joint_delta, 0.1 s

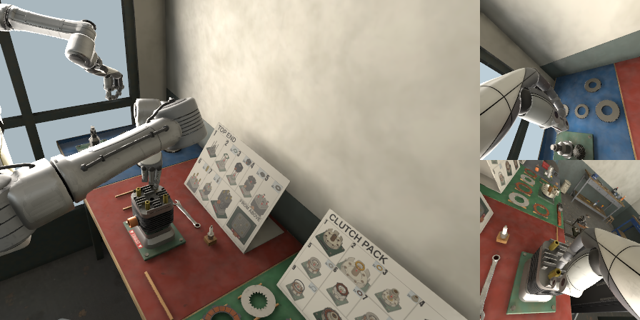R joints 100 13 -100 74 -68 102 7, 488 46 1045, -1 1 -100, -38 -93 0, 8, tips 16 33 134, 16 68 135, 6 47 78, -11 43 71. L joints 87 105 -83 122 -110 69 -107, 504 439 1170, 0 0 -100, -87 -50 0, 0, tips 19 -45 122, 20 -58 124, 7 -47 74, -11 -45 65. Torso joints 822. Base. Camera 155 -748 1757, 53 62 -58, 80 -59 11

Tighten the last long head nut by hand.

R538498494586382475328501t500501500i500500500m500500501r500500500 L499499500500499500501500t500498499i500503499m500500500r500500501 B500500500
